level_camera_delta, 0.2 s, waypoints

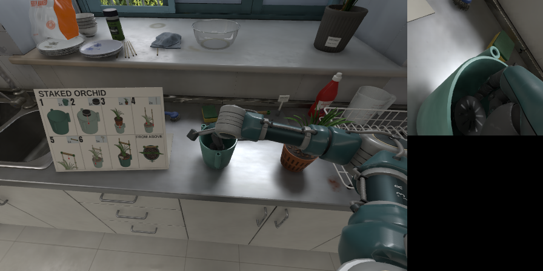R 50 506 427, 12 99 -3, -25 6 97, 34, tips 15 13 124, 15 78 125, 7 45 63, -11 43 56, -22 42 51. Base. Head -15 46. Camera 578, 0 72 69, 100 0 0

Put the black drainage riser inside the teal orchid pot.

R500520500500500500485t501509499i501492499m500499500r500500500l501499500
